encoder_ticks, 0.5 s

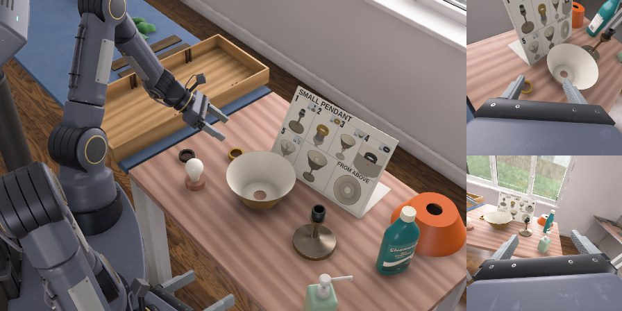R joints 64 -9 -9 150 71 79 2, 292 -259 338, 86 47 -17, 50 -80 34, 110. L joints 46 27 -3 117 87 37 35, 446 388 160, 73 -29 -62, -29 -95 11, 80. Torso joints 503. Base. Camera 210 -896 1323, 15 70 -70, 98 -21 0
2781,1940,1945,3751,2859,2947,2067,110,2566,2351,2012,3384,3032,2470,2447,80,503,0,0,2048

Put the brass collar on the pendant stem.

2781,1940,1945,3751,2859,2947,2067,110,2466,2505,1959,3317,3428,2299,2186,80,503,0,0,2048
